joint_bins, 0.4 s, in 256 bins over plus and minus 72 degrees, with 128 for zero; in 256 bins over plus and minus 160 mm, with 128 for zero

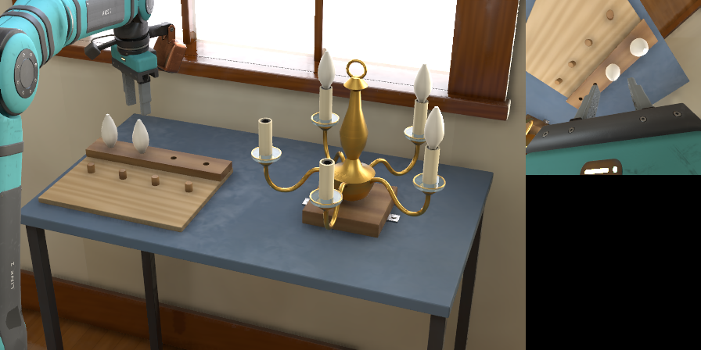R joints -6 14 89 0 77 40, 793 77 144, 0 0 -100, 56 83 0, 51. Base. Camera -699 -711 912, 82 28 -49, 32 -95 -1

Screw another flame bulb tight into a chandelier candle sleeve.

128 128 129 128 127 128 117 128 128 128
